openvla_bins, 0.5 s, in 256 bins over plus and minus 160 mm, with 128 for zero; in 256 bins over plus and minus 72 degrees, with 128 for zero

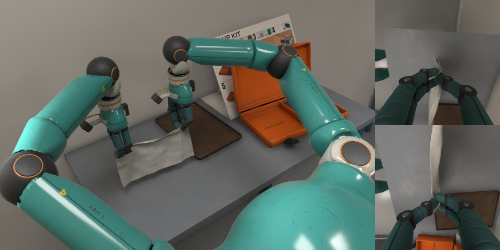R -16 0 990, 5 80 59, -56 -47 68, 0, tips 0 -7 145, 12 4 147, -12 5 146. L -180 68 910, 5 80 60, -57 -47 67, 0, tips 0 5 146, 12 -6 147, -12 -5 147. Base. Camera 744, -5 -80 -60

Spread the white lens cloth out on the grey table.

128 128 128 128 128 128 0 128 128 128 128 128 128 128 128 128 128 128 128 128 129 129 0 128 128 128 128 128 128 128 128 128 128 128 128
